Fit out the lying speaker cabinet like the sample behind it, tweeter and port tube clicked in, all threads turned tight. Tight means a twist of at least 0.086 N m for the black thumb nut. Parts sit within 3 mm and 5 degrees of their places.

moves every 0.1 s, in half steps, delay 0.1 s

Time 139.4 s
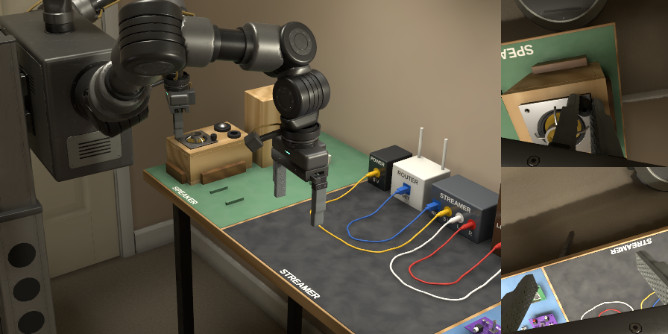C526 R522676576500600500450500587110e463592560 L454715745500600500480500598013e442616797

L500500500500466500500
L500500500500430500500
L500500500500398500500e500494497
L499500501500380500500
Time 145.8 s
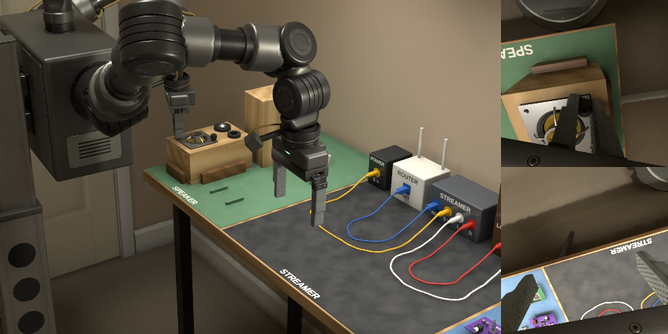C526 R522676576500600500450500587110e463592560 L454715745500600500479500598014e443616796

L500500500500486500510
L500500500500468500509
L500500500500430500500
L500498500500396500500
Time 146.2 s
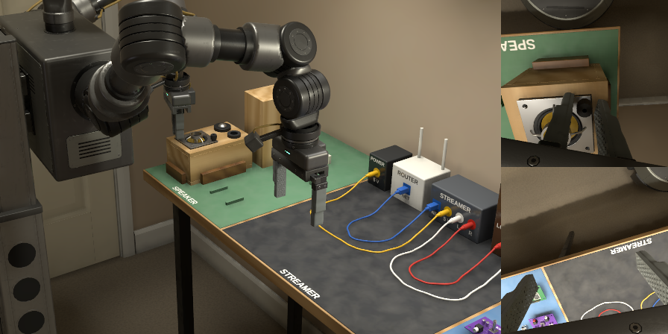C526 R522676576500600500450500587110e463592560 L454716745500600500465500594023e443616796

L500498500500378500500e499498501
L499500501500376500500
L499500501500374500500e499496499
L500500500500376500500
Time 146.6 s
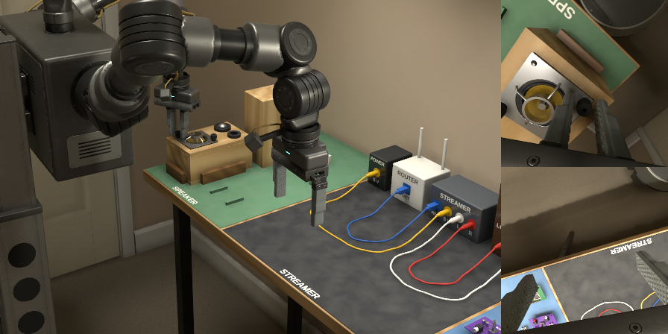C526 R522676576500600500450500587110e463592560 L454715745500600500407500536023e443616797

L500500500500376500500
L500500500500376500500e499498499
L500500500500374500500
L500500500500376500500
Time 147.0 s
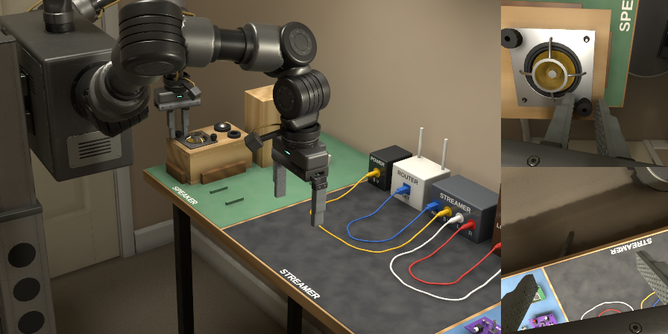C526 R522676576500600500450500587110e463592560 L454715745500600500413500451023e442616797

L499500499500374500500e501498499
L499500501500374500500
L499500501500374500500
L500500500500376500500
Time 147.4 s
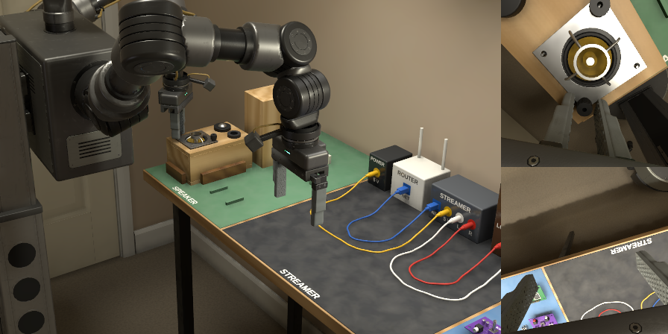C526 R522676576500600500450500587110e463592560 L454715745500600500483500401023e442616797

L500500500501376501500e501494496
L500500500501376501500
L500500500500374500500
L500500500500376500500
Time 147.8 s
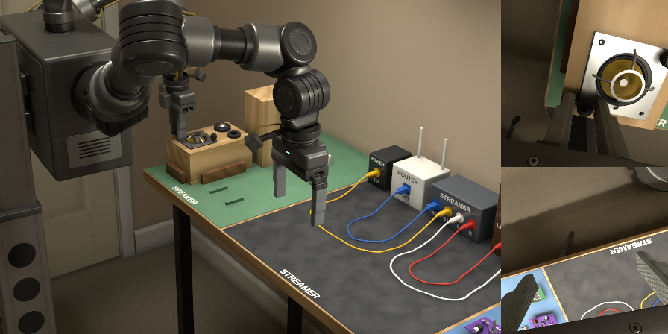C526 R522676576500600500450500587110e463592560 L454715745500600500565500424023e443616796

L500500500500374500500e500496497
L500500500500374500500
L500498500500374500500
L500500500500374500500
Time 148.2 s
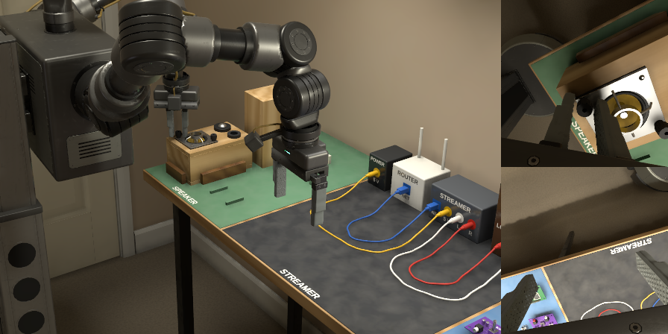C526 R522676576500600500450500587110e463592560 L454715745500600500600500502023e442616796

L499500501500376500500e500496497
L499500501500376500500
L500498500500376500500
L499500499499382501500
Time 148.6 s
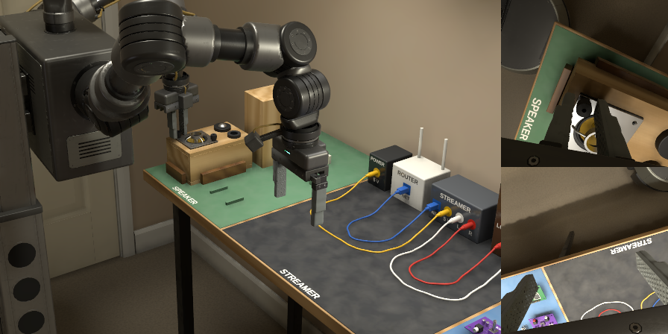C526 R522676576500600500450500587110e463592560 L454715745501600500561500579023e442616796

L500500500499424501500e499498499
L500500500500470500500
L500500500
hold
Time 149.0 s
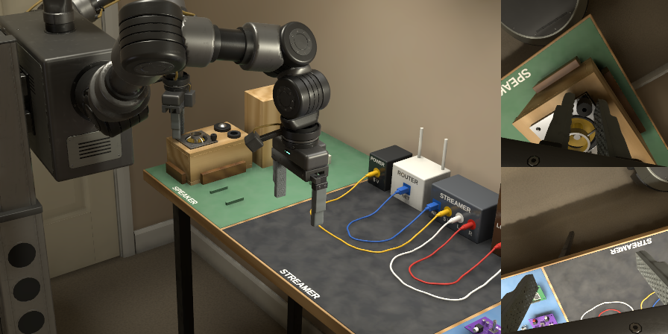C526 R522676576500600500450500587110e463592560 L454715745500600500521500598023e442615796

hold
L500500500500514500477
L500500500500532500500
L500500500500568500500
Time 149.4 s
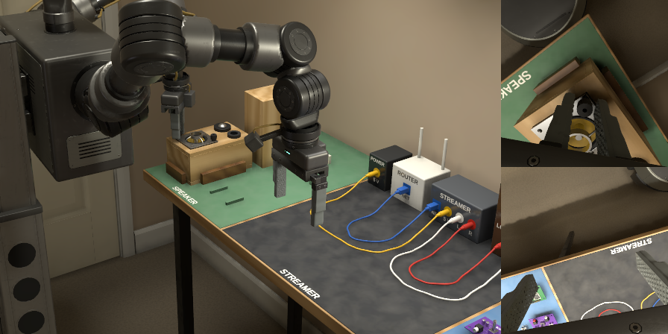C526 R522676576500600500450500587110e463592560 L454715745500600500527500596020e443615796

L500500500500602500500
L500500500500622500500e500498500
L500500500500626500500
L500500500500626500500
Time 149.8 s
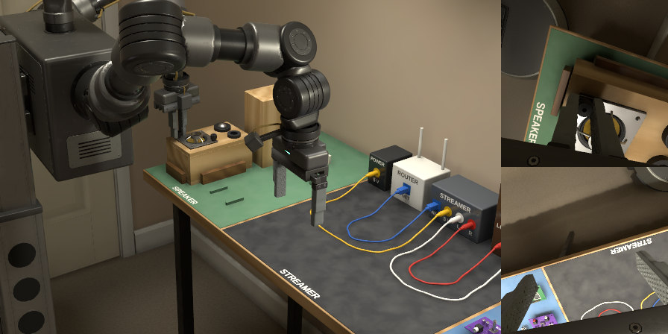C526 R522676576500600500450500587110e463592560 L454715745500600500583500555014e443616796

L500500500500626500500e500500500
L500500500500624500500
L500500500500624500500
L500500500500624500500e500500500
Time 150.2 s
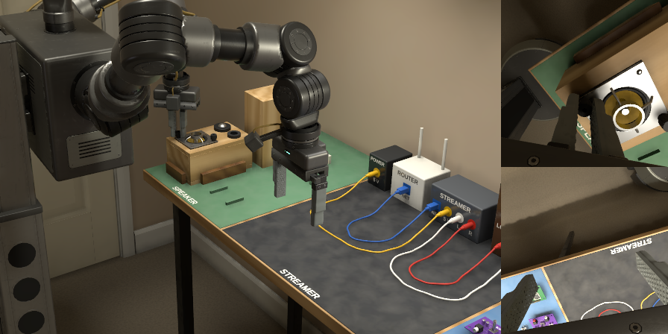C526 R522676576500600500450500587110e463592560 L454715745500600500596500471014e443616796

L500500500500626500500
L500500500500626500500
L500500500500626500500e500498500
L500500500500624500500
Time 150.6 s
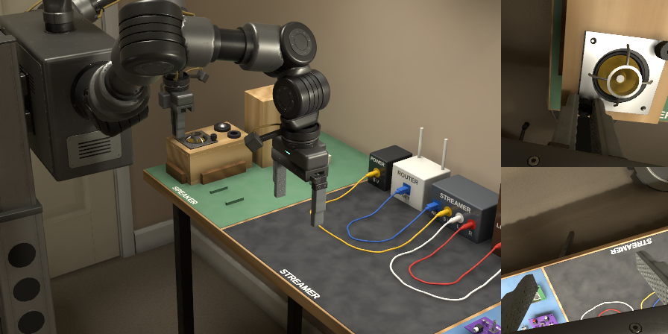C526 R522676576500600500450500587110e463592560 L454716745500600500538500407014e443616797

L499500501500626500500
L499500501500626500500e500500500
L499500501500626500500
L499500501500624500500
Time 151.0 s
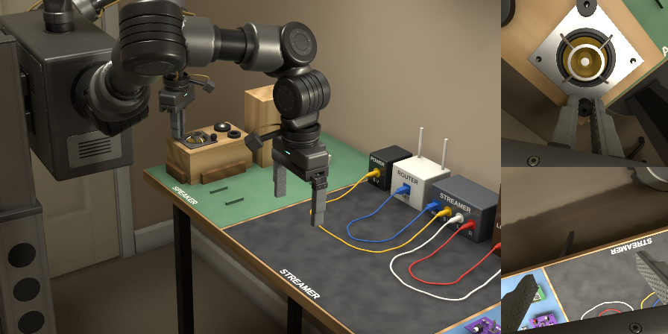C526 R522676576500600500450500587110e463592560 L454716745500600500453500412014e443616797

L499500501500626500500e499500501
L499500501500626500500
L500500500500626500500
L500500500500624500500e500498500
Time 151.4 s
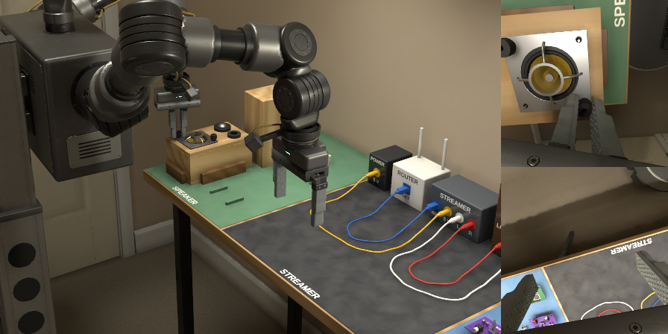C526 R522676575500600500450500587110e463592560 L454716745500600500402500481014e443616797

L500500500500626500500
L500500500500626500500
L500500500500626500500e500500503
L500500500500626500500
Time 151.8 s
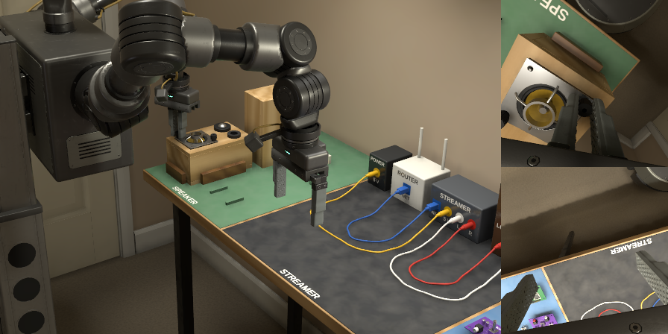C526 R522676576500600500450500587110e463592560 L454716745500600500423500563014e443617797

L500500500500620500500e499496501
L500500500500578500500
L500500500500534500500
hold
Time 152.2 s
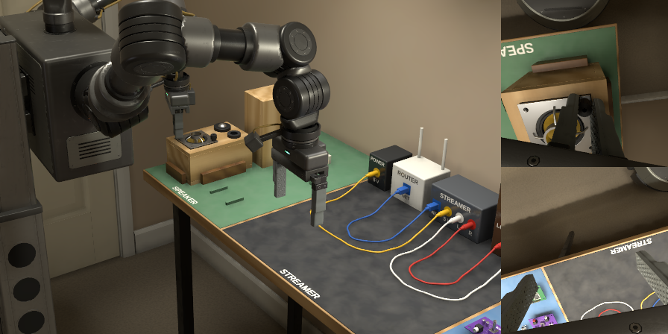C526 R522676576500600500450500587110e463592560 L454716745500600500478500598014e443616796

hold
hold
L500500500500486500510
L500500500500466500508
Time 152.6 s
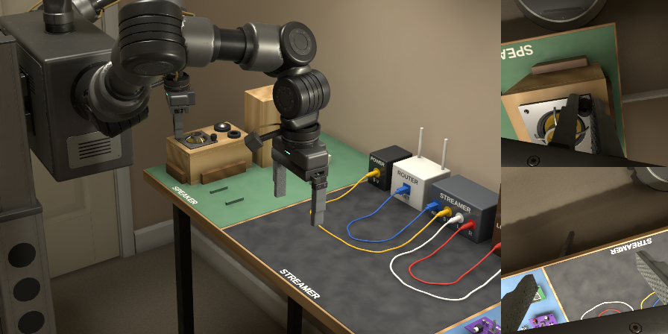C526 R522676576500600500450500587110e463592560 L454716745500600500479500598014e443616797

L500500500500430500500
L499500501500398500500e500498500
L499500501500380500500
L500500500500376500500
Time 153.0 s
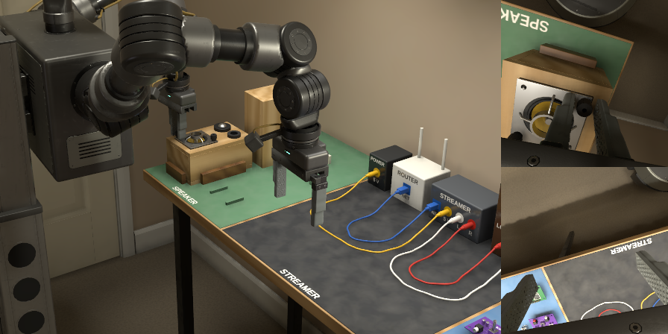C526 R522676576500600500450500587110e463592560 L454716745500600500431500572022e443617797

L500500500500376500500e500498500
L500500500500376500500
L500500500500374500500
L500500500500374500500e499498501
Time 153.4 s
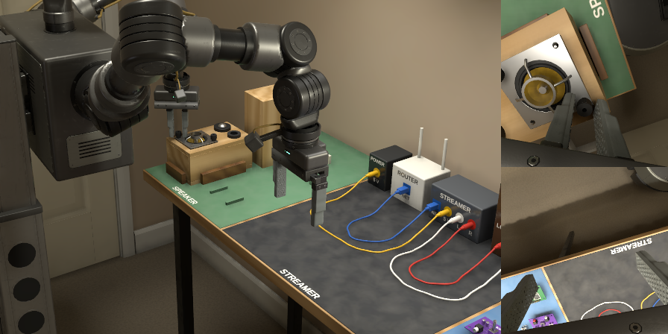C526 R522676576500600500450500587110e463592560 L454716745500600500400500493022e443616797

L500498500500374500500
L500498500500374500500
L499500499500376500500e500500500
L499500501500374500500
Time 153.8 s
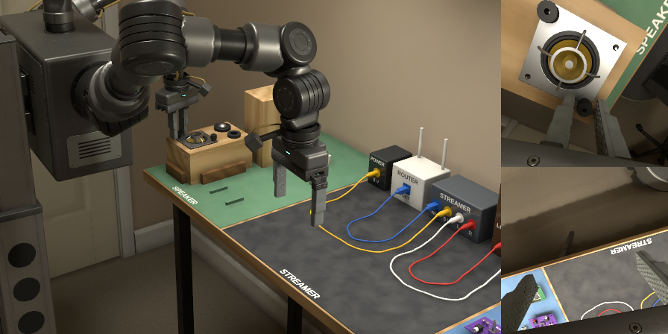C526 R522676576500600500450500587110e463592560 L454715744500600500442500418022e443616797

L499500501500374500500
L500500500500376500500e500496497
L500500500500374500500
L500500500501374501500
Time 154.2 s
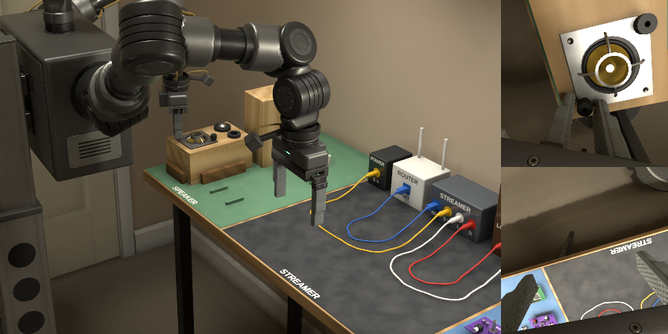C526 R522676576500600500450500587110e463592560 L454716745500600500526500404022e442616797

L500500500500374500500
L500500500500374500500e500496497
L499500501500374500500
L500500500500374500500
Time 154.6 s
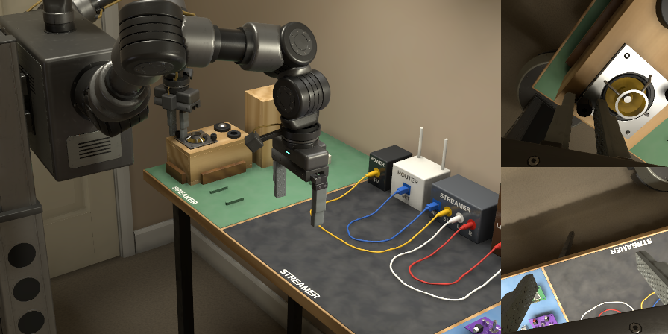C526 R522676576500600500450500587110e463592560 L454716745500600500592500460022e442616797

L500500500500376500500
L500500500500376500500e500496497
L500500500500374500500
L500500500500382500500
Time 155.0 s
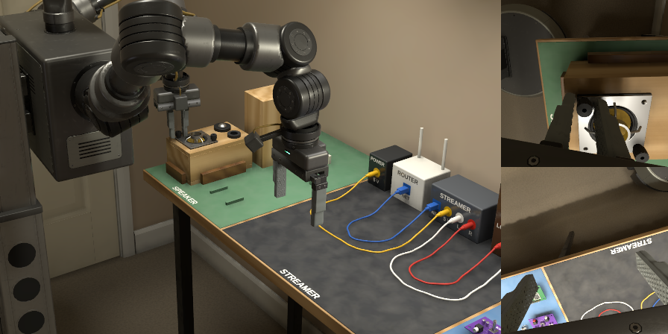C526 R522676576500600500450500587110e463592560 L454716745500600500589499545022e443616797

L499500499499424501500
hold
hold
hold
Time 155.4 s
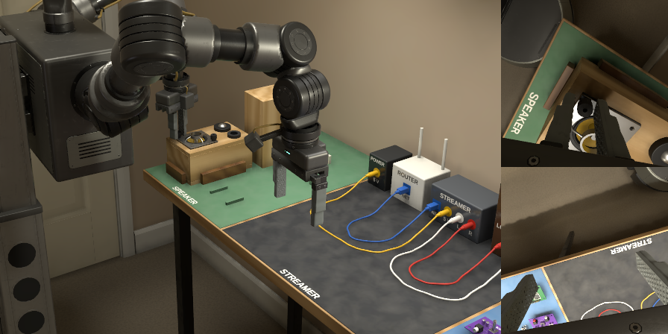C526 R522676576500600500450500587110e463592560 L454716744500600500560500580022e443616797

L499498501500514500494
L499498501500532500500
L500500500500568500500e501494496
L500502500500600500494
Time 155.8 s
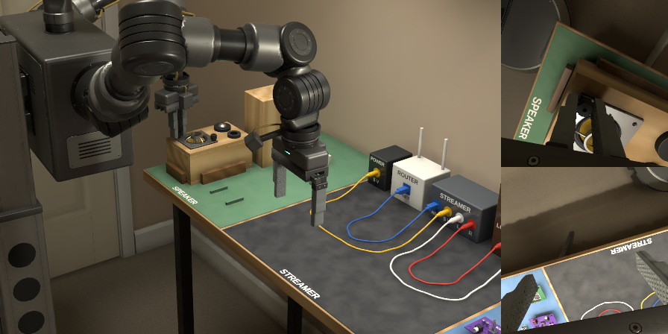C526 R522676576500600500450500587110e463592560 L454715745500600500572500569016e442616797

L500500500500618500500
L500500500500622500495
L500500500500622500500e500498497
L500500500500622500495
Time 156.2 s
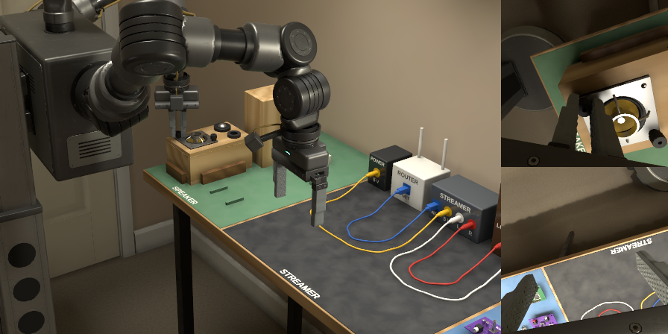C526 R522676576500600500450500587110e463592560 L454716745500600500600500495014e443616797

L500500500500624500500
L500500500499624499500e499498501
L500500500499624499500
L500500500500622500500
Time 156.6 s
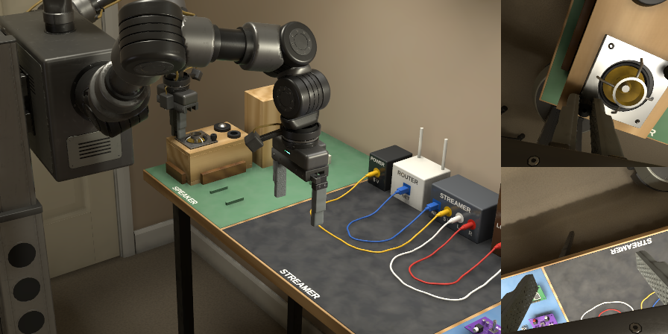C526 R522676576500600500450500587110e463592560 L454716745500600500561500421014e443616797

L499500501500624500500
L499500501500624500500e500498500
L499500501499624499500
L499500501500624500500
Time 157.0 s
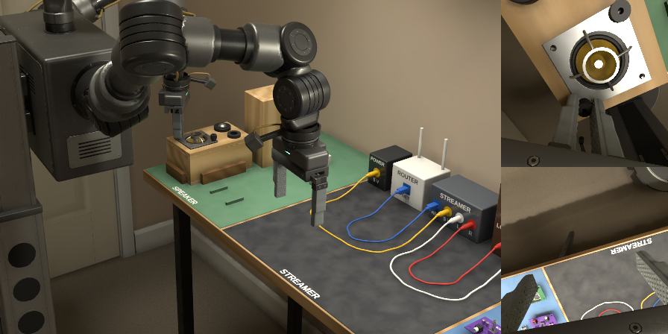C526 R522676576500600500450500587110e463592560 L454716745500600500479500402014e443616797

L499500501500624500500e500496497
L499500501500624500500
L500500500500624500500
L500500500500624500504
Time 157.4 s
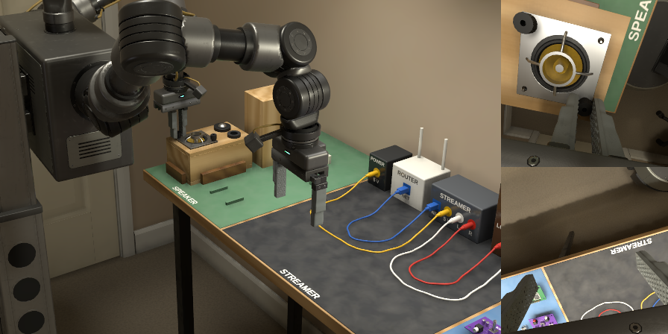C526 R522676576500600500450500587110e463592560 L454716745500600500412500452015e443616796

L500500500500624500500e500500503
L500500500500622500500
L500500500500624500500
L499500499500618500500e500498500
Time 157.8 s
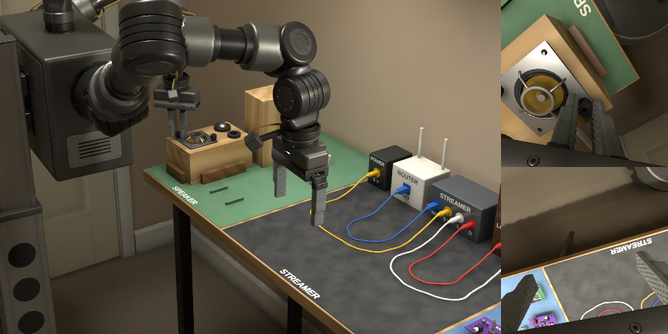C526 R522676576500600500450500587110e463592560 L454716745500600500406500535015e443616797

L500500500499578501500
hold
L500500500500508500500
hold
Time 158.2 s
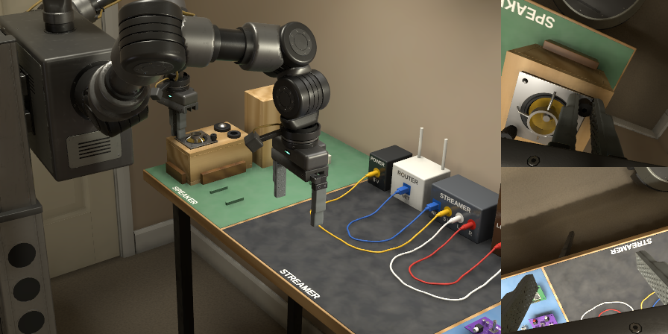C526 R522676576500600500450500587110e463592560 L454716745500600500430500572014e443616797

L500500500500502500504
L500500500500500500513
hold
hold
hold
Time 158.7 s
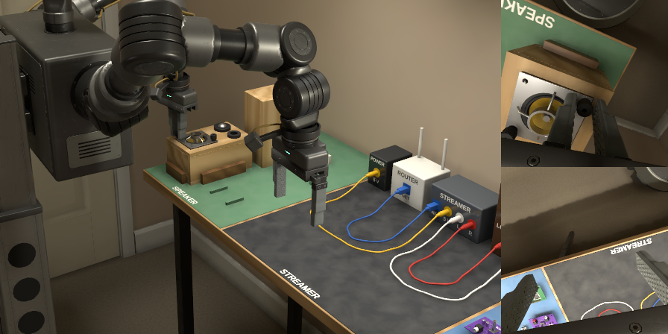C526 R522676576500600500450500587110e463592560 L454716745500600500431500572027e443616797

L499488501
L499466501
L503448500500484500500
L508442497500454500500
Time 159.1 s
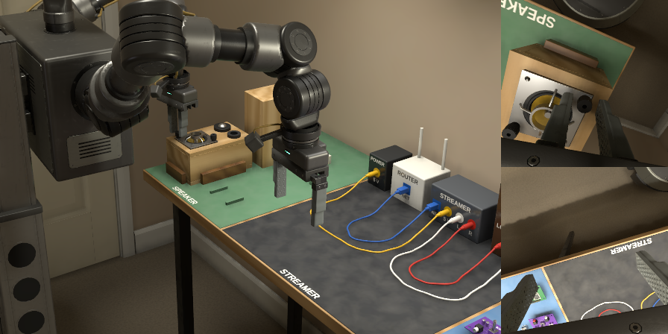C526 R522676576500600500450500587110e463592560 L454713745500600500431500572027e441614797

L518452492500426500500e484460490
L528464491500410500500e494472486
L544478486500404500500e508486480
L565488481500402500500e521500473
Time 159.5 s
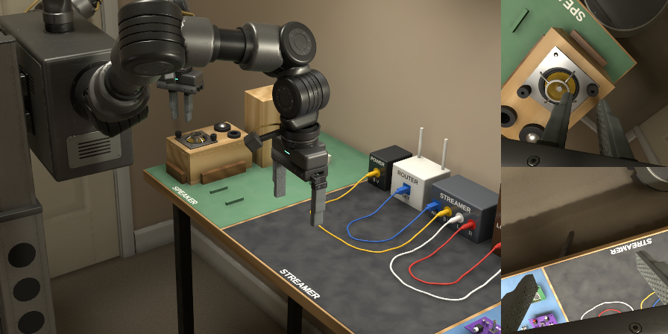C526 R522676576500600500450500587110e463592560 L457703743500600500406500534027e438606795

L576502481500400500500e530516471
L572520488500402500500e535534475
L558540497500412500500e534542482
L541556503500432500500
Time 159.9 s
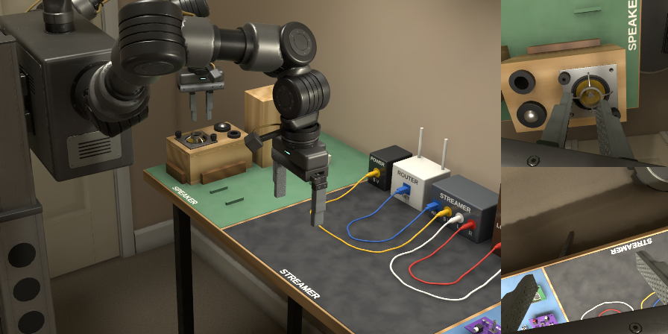C526 R522676575500600500450500587110e463592560 L471703740500600500406500466027e444609790

L523558502501458499500
L509548503500482497500
L500530500
L499514501
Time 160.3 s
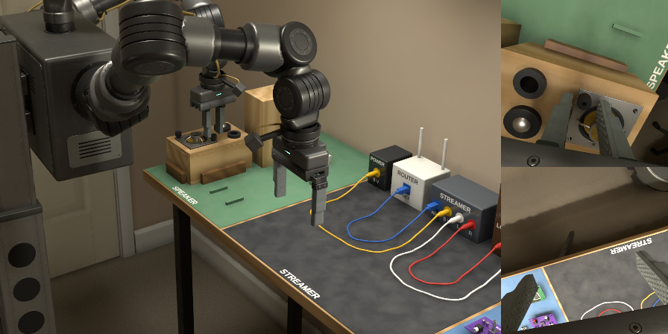C526 R522676576500600500450500587110e463592560 L477714740500600500423500437027e449618788

L499504501500500500500
hold
L500500500
L500500500500502500494
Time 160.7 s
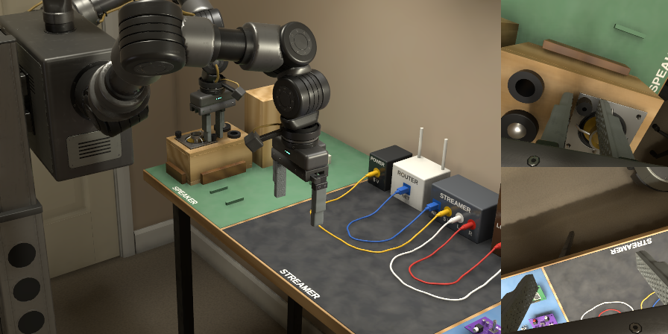C526 R522676576500600500450500587110e463592560 L477715741500600500423500436027e449620789

L500500500500506500500
L500498500500514500494
L500498500500536500500
L500500500501560499494
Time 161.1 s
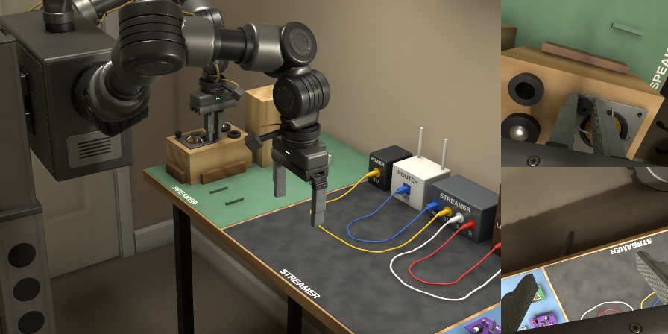C526 R522676576500600500450500587110e463592560 L477715740500600500418500442017e449620788

L500500500501586499500
L500500500500606500500e498480490
L500500500499612501500
L500500500500604500495
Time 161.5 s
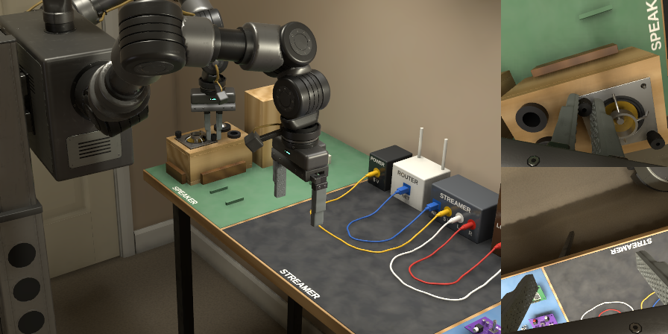C526 R522676576500600500450500587110e463592560 L477715740500600500400500501015e449617787

L500500500500568500500
hold
hold
hold
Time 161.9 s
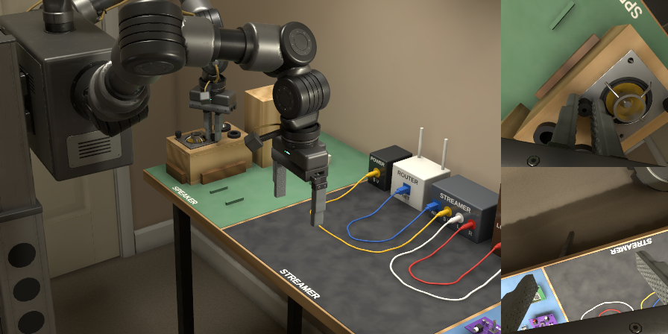C526 R522676576500600500450500587110e463592560 L477715740500600500408500540015e449615786

L500500500500520500500
L500500500500536500500
L500500500500530500500
L501500501500512500504
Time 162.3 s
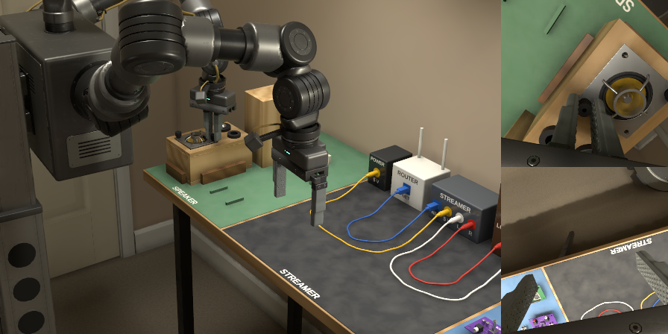C526 R522676576500600500450500587110e463592560 L477715740500600500415500553014e449615785

hold
hold
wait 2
L501500501500518500500
L501500501500534500500
